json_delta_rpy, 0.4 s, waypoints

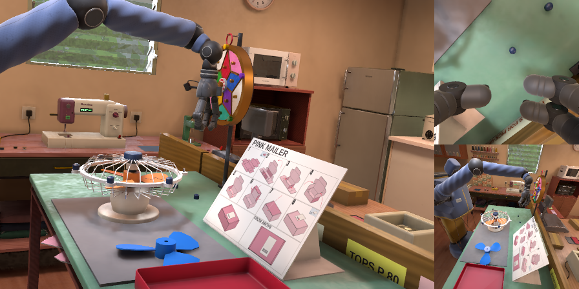R 925 101 1112, 0 0 -100, 50 86 0, 31, tips 0 -27 159, 15 26 160, -15 25 160. Base. Camera 640 -1498 1333, 20 97 -16, 98 -19 10

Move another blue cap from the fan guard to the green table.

{"arm": {"position": {"x": -31.9, "y": -77.9, "z": 47.2}, "rotation": {"roll": 0.2, "pitch": 0.2, "yaw": -8.9}, "thumb": {"thumb_x": 0.0, "thumb_y": -0.1, "thumb_z": 0.0}, "index": {"index_x": 0.0, "index_y": 0.1, "index_z": -0.1}, "middle": {"middle_x": 0.0, "middle_y": 0.3, "middle_z": 0.1}}}
